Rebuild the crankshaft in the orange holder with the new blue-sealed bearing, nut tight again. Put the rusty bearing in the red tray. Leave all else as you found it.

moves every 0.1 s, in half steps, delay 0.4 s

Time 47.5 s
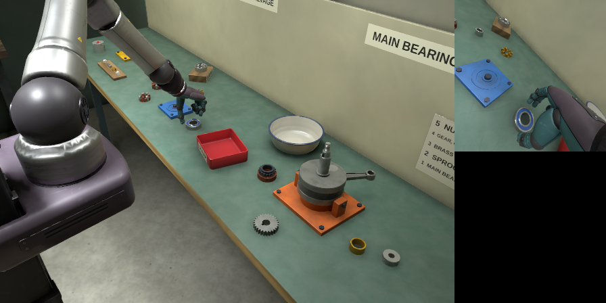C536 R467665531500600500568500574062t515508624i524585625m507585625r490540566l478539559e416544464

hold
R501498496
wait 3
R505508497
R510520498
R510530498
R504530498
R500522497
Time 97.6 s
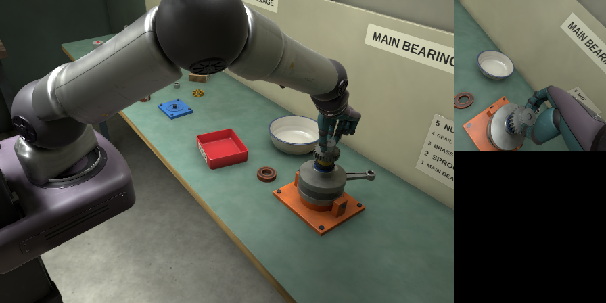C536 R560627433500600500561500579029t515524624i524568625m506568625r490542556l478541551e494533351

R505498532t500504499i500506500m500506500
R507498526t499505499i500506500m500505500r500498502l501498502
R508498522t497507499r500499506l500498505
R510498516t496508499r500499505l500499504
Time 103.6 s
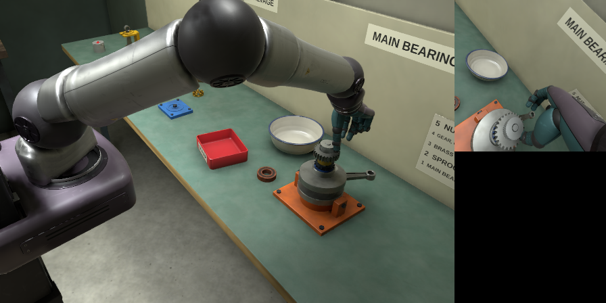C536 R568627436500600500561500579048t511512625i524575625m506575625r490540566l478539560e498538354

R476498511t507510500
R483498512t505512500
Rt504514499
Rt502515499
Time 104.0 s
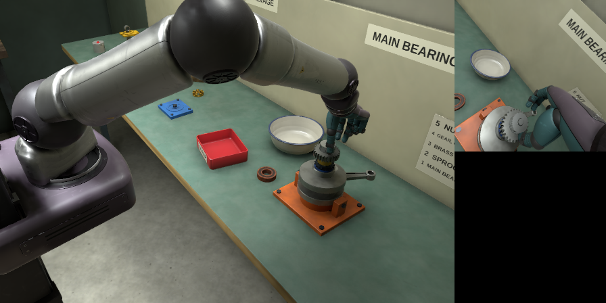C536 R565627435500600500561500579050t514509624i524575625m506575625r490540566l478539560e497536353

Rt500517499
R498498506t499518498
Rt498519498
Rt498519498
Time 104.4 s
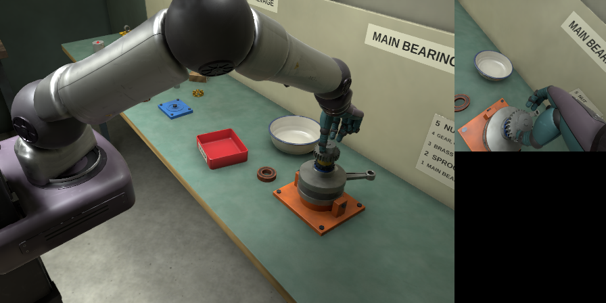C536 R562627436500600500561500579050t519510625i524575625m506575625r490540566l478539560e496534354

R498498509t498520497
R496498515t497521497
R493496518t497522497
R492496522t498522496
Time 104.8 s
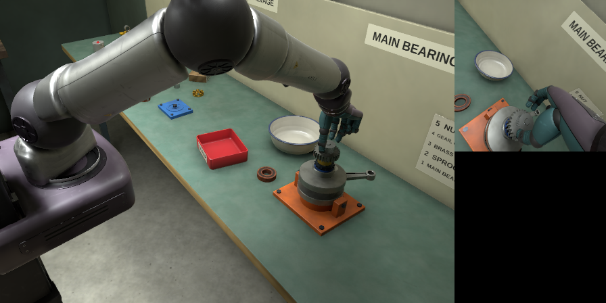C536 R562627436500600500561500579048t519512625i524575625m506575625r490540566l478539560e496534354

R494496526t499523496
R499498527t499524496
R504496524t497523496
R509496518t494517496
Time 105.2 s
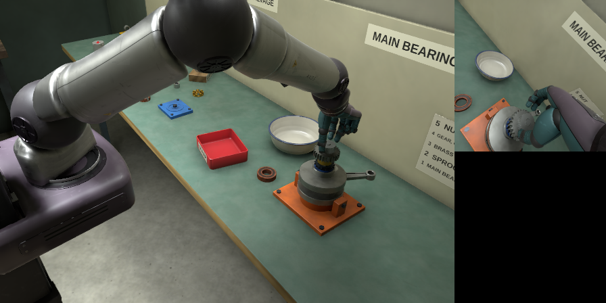C536 R561627436500600499561501579046t516513625i524575625m506575625r490540566l478539560e496533354

R507498513t493506498
R506498512t494498500
R504498514t496492501
R507498513t497489502
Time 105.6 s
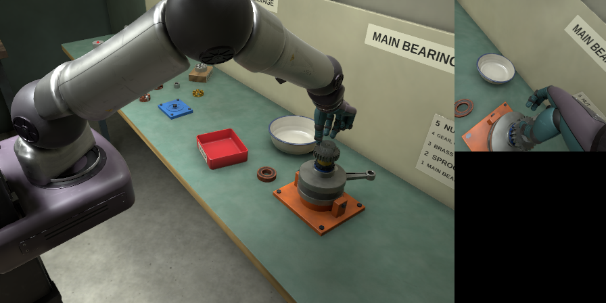C536 R560627441500600500561500579029t520531623i524575625m506575625r490540566l478539560e496532358

R510498510t498488502
R512500507t499488502
R513500503t500488502
R514500501t500489502
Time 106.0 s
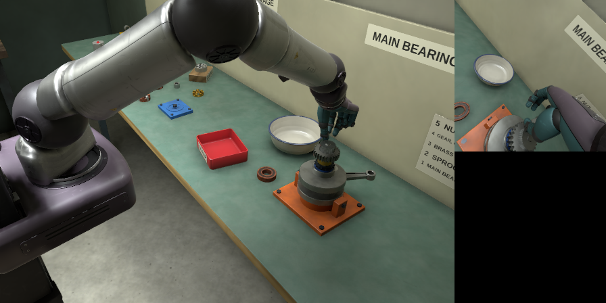C536 R561627443500600500561500579025t513535621i524575625m506575625r490540566l478539560e497533359

R515500497t499490501
R515500494t498491501
R515502491t497491501
R514502489
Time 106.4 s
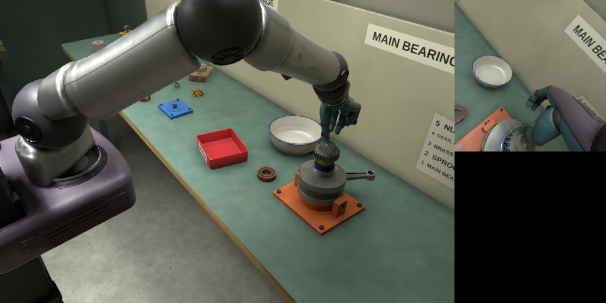C536 R563627445500600500561500579036t514524623i524575625m506575625r490540566l478539560e499534361

R513502484
R512502482t496492500
R509502479
R505502478t497491500
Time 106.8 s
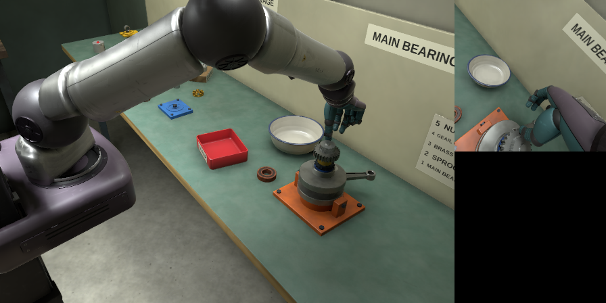C536 R566627445500600500561500579040t516520624i524575625m506575625r490540566l478539560e500536361

R502502478t499491500e501512480
R498500477t500491500
R495500478t502491500
R489500481t504493500
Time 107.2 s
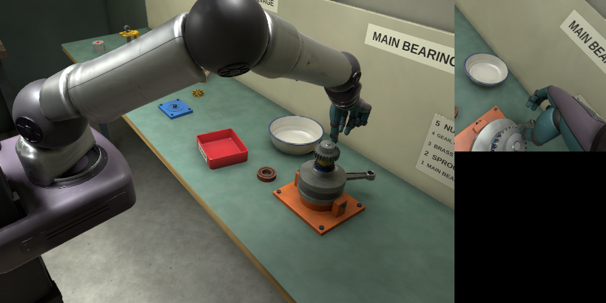C536 R569627443500600500561500579040t513520624i524575625m506575625r490540566l478539560e500538360

R488500483
R484500485t505497501
R480500486t506499501
R478498490t506501501
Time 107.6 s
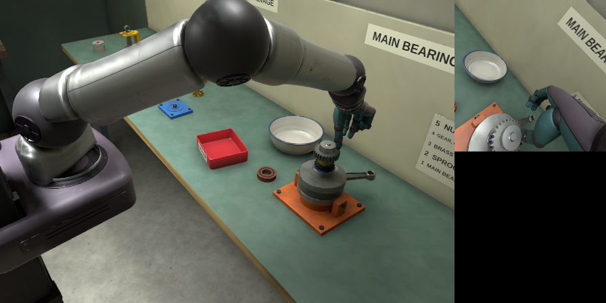C536 R570627439500600500561500579044t510516624i524575625m506575625r490540566l478539560e500539356

R478498492t507502500
R477498497t507503500
R474498500t507504500
R472498500
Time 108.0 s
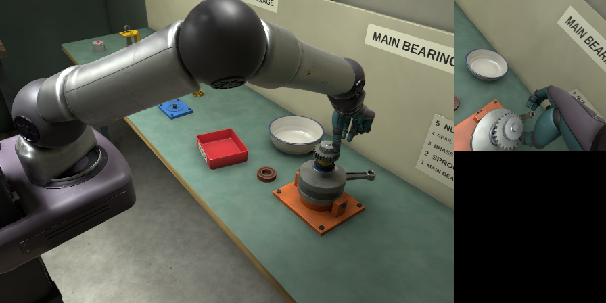C536 R569628436500600500561500579047t512513624i524575625m506575625r490540566l478539560e499539354

R469498500t508505500
R467498499t508507500
R470498499500496500500t502502500i500489500m500489500
R477500494500486500500t499510499i500497500m500496499r500500499l501500499
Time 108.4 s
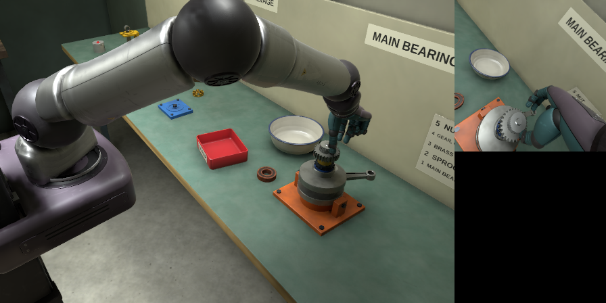C536 R566628435500600500561500579046t513514624i524575625m506575625r490540566l478539560e497537353

R485500493500480500500t498520496i499493499m500493498r500500497l501500498
R491500492500480500500t501536489i498486495m499487494l501500497
Rt502535488i498483495m499484494r500500497
R498498499500494500500i498483495m499482494r500500497l501500497
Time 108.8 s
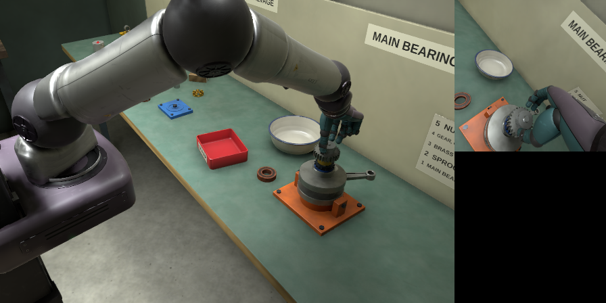C536 R561628434500600500560500580042t519516625i524573625m506573625r490540566l478539560e495534352

Ri498483495r500500497
Rr500500497l500500498
Rr500501497l500500498
hold
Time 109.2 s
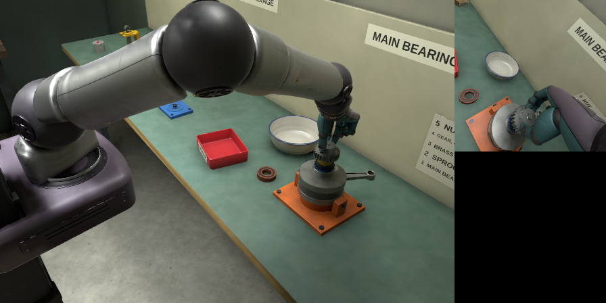C536 R559628433500600500552500586028t518525624i523568625m506569624r490540563l479539557e496539348

Rt500532488r500501498l500501498
R498498499500510500500
R498498499500524500500r500501498
R497500500500538500500
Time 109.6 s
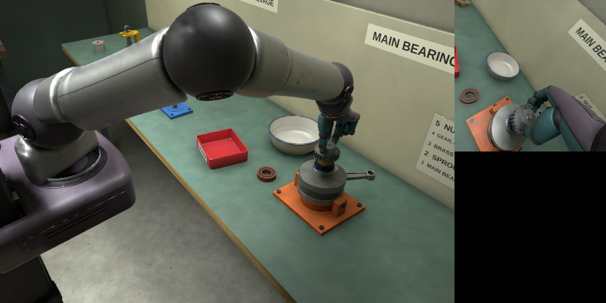C536 R559628434500600500551500586028t518525624i524568625m505568625r490540559l479539554e496539347

R497500500500548500500m500482493l500501499
R497500497500556500500r499501499
R497500497500558500500
R498498496500550500500e461426628
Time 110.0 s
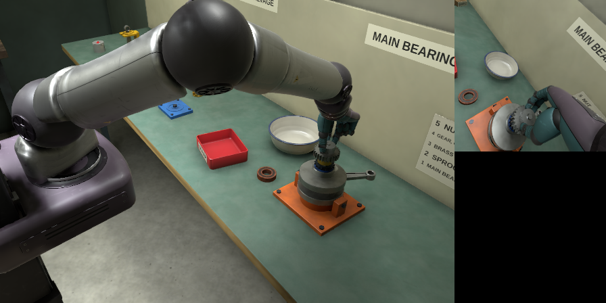C536 R559628434500600500553500585028t517525624i524568625m505568625r490541558l479540552e495536349

R498498496500536500500
R498498496498524499500
R498498496498520499500
R498498496498518499500
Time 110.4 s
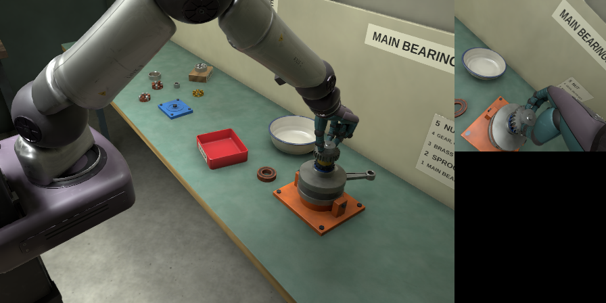C536 R559628434500600500577500564028t515525624i524567625m505569625r490542556l478541551e490521366

R497500497500520500500
R495500496500534500500e473482591
R495500496499552502500
R497500497499560502500e455490636
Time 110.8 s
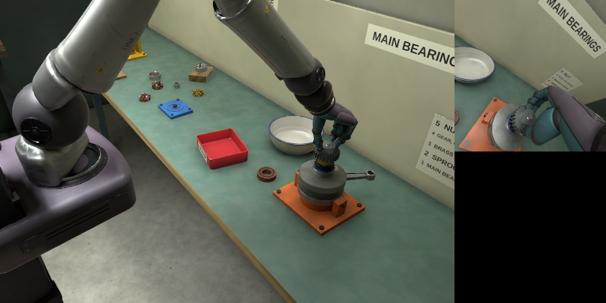C536 R559628434500600500587500549028t515525624i524567625m505569625r490542556l478541551e486514381

R497498497498554499500t504532488m500481492r500501500l500501500
R495498496498544499500e470504581
R495500496498536499500
R497500495500532500500
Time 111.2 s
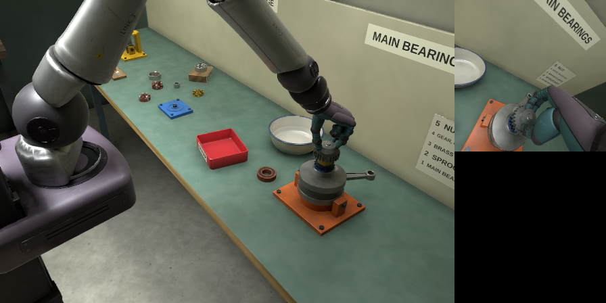C536 R559628434500600500595500533028t515525624i524567625m505569625r490542556l478541551e481511395

R495498496500532500500
R498498499500496500500t507532488
hold
hold
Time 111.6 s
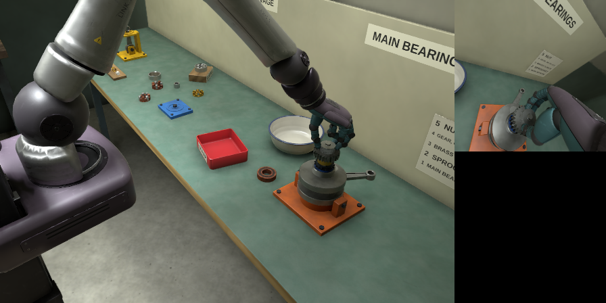C536 R560628434500600500600500505028t514525624i524567625m506570625r490543556l478542551e475511411

hold
hold
R497498497500510500500
R495498496500520500500
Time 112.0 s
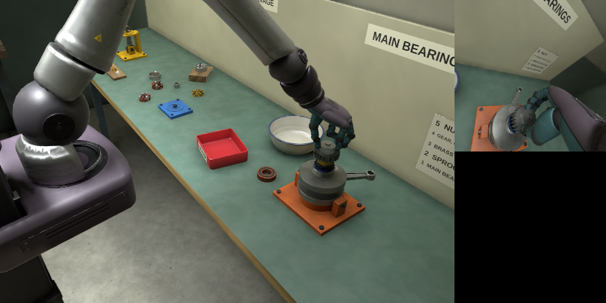C536 R560628434501600501600499501028t515525624i524567625m506569625r490543556l478542551e474511413

R495498496499528502500
R495498496499532502500t508532488
R494498495499538502500
R495498496500542500500
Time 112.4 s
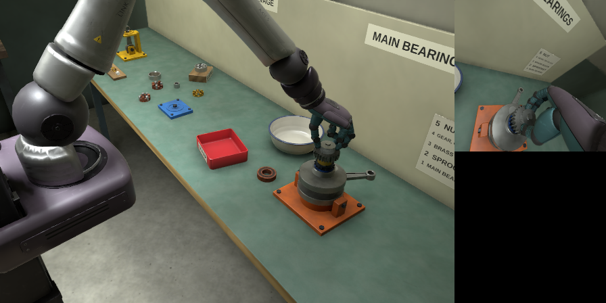C536 R560628434500600500600500503028t515525624i524567625m506569625r490543556l478542551e475511412

R495498496500534500500
hold
hold
R494498495t511532488i497484495m499479491
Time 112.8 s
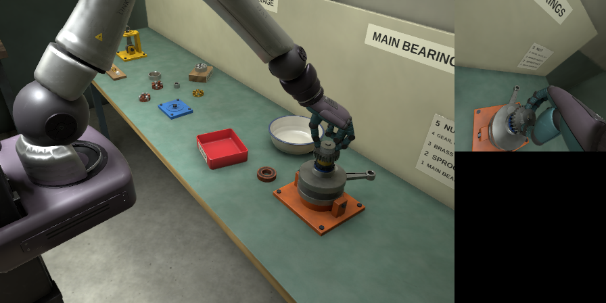C536 R560628434500600500599500485028t514525624i524567625m507570625r490543556l478542551e473512417

hold
hold
R495498496499514502500
R495498496499524502500t511532487i496483494
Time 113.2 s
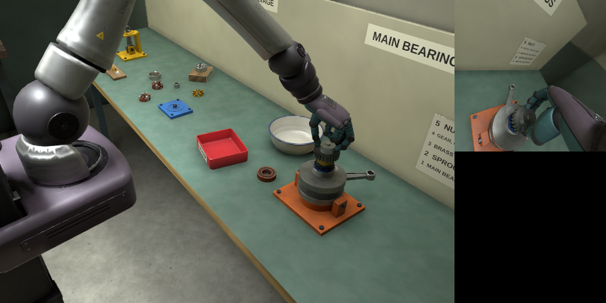C536 R560628434500600500596500472028t513525624i525567625m507570625r490543556l478542551e472513421

R494500498500524500500
hold
hold
Rt502527490
Rt499525491m498477490
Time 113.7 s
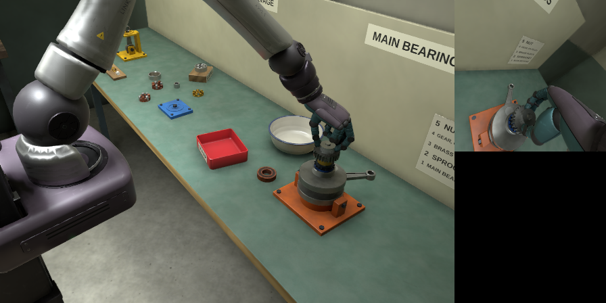C536 R560628434500600500595500467028t514525624i525567625m508570625r490543556l478542551e472514422

R491498492499502502500t495523492
hold
hold
R497498497500500500500t493523491
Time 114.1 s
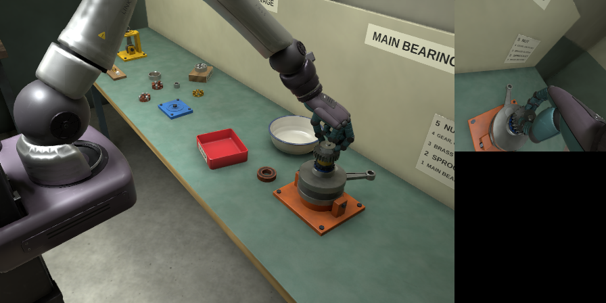C536 R560628435501600501592500462021t526531622i524566625m508570625r490543556l478542551e472514423

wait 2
Rt492523491i498486495
R498498499500500500500
hold
Rt491524491
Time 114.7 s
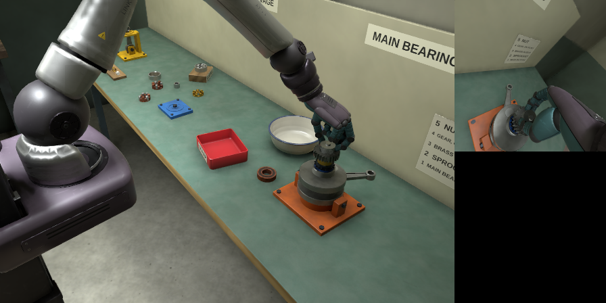C536 R560628435501600501592500462021t525531623i523565624m508570625r490543556l478542551e472514423

hold
Rt490525490i499488496m498479490
R498500496
Ri499492497
hold
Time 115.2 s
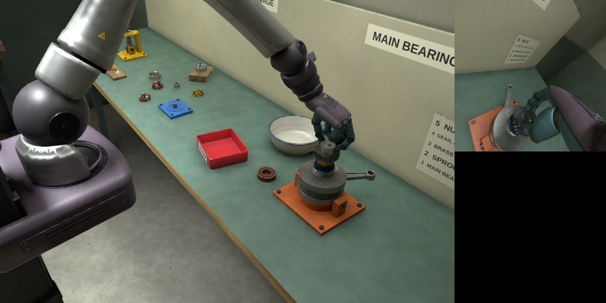C536 R561628435501600501592500462021t524530623i523564624m508569625r490543556l478542551e472515423

Ri499494498m498478489
R495500491t496515495i499497499m499486494
R489500486499496502500t499503499i500499500m501497499
R485500483497494503500t501498500i500502500m501502500
Rt500496500i500503500m501503500
Rt498490500i500507500m500506500r500499501l500499501
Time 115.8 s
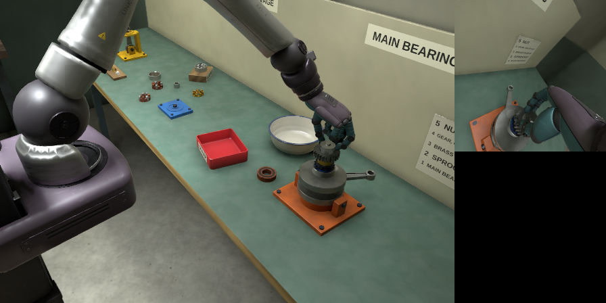C536 R561628436501600501592500462019t520530623i523560623m506569624r490543556l478542551e472515423

Rt495488501i499509501m499506500r500500503l500500503
R495492493t495487501i499513501m499510500r500498506l501498505
R498470496t496487501i498519500m499510500r500499504l502497504
R497446500i500512500m500506500l501498503
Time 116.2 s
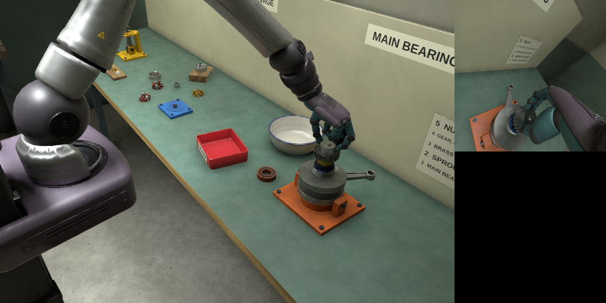C536 R560627435500600501594500465029t521527623i525567624m507574625r490543556l478542551e472514422

R489432507500498500500i500504500r500498503l501499503
R479436516500490500500r500498503l500500503
R465458528500480500500r500499503l500500502
R452480541500470500500l500500501
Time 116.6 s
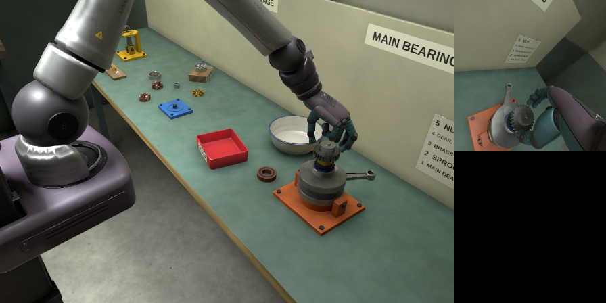C536 R559625434500600500593500464059t516511624i523585625m506585625r490541561l479539556e471513421

R439500551500462500500r500501501
R432512556500456500500r500501501
R433524554500454500500
R437536549500454500500
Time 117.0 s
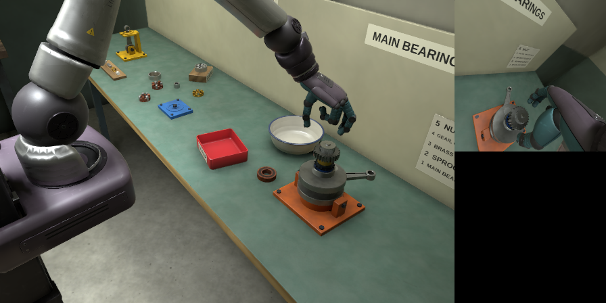C536 R555616437500600500596500471063t515508624i523586625m506586625r490540565l478539559e466508417

R444548544500454500500
R450562539500456500500
R457574534502456501500
R459582531502456501500
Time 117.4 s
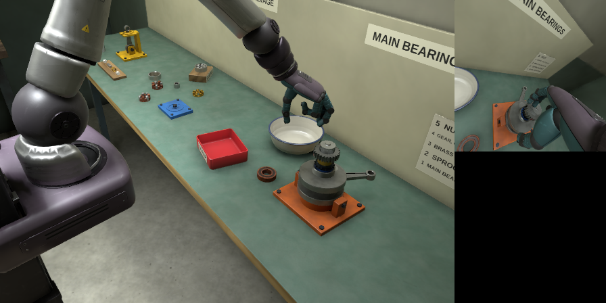C536 R545618446500600500600500495063t515508624i523586625m506586625r490540566l479539559e461505416

R462586528502454501500e477568615
R464586525501454498500e473582622
R467586522501454498500e482590611
R474590520501460498500e494596596
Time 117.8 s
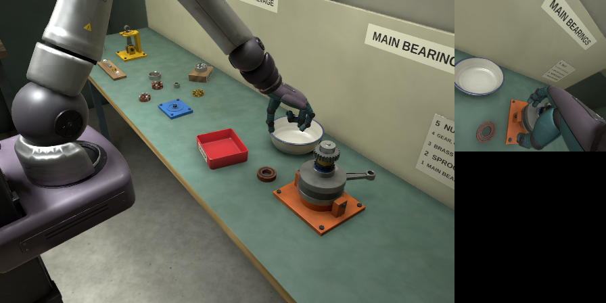C536 R537629453500600499598500522063t515508624i523586625m506586625r490540566l479539559e459507423

R478604518e501608588
R480608515500488500500e500612580
R484596510
R491570505
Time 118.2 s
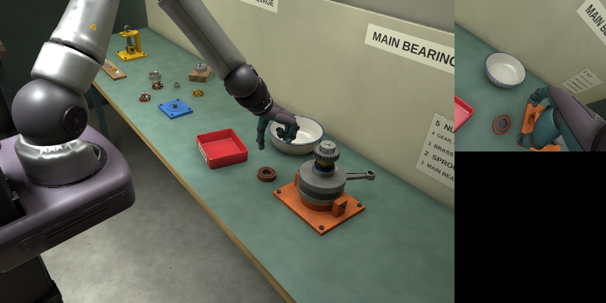C536 R531644458500600500588500547063t515508624i523586625m506586625r490540566l479539559e456519442

R496540499
R497518497
hold
hold
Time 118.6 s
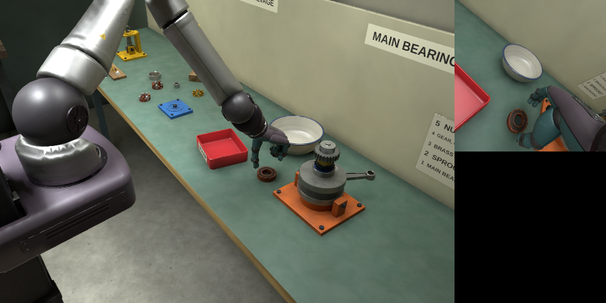C536 R528661461500600499584501554063t515508624i523586625m506586625r490540566l479539559e456537455

hold
R501500498
hold
hold
hold
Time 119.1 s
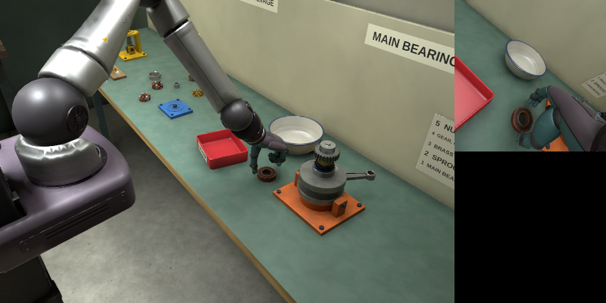C536 R527665461500600500584500554063t515508624i523586625m506586625r490540566l479539559e456542458

hold
hold
R501498496
R502498494
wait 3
R500512497
R500524497
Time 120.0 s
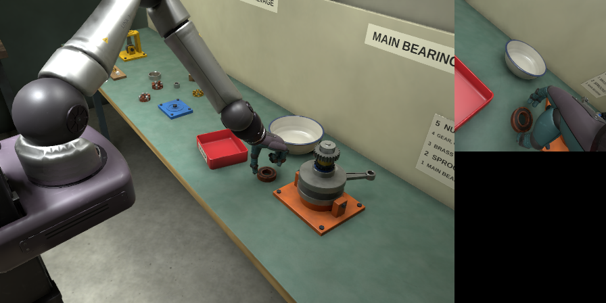C536 R527665461500600500584500554063t515508624i523586625m506586625r490540566l479539559e456542458

R500534497
R500530497t500506500i500494500m500494500
R500524497t500512500i500488500m500488500
R500514497t499512500i500488500m500488500
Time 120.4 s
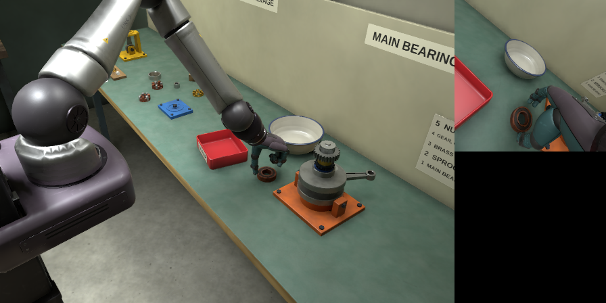C536 R528665461500600500584500554063t515508624i523586625m506586625r490540566l479539559e456543458

Rt500502500i500497500m500501500
Rt501509499m500499499r500500499l500500499
Rt502518497i499495499m500495498r500500497l501500498
Rt502522496i499491498m500490497l501501497
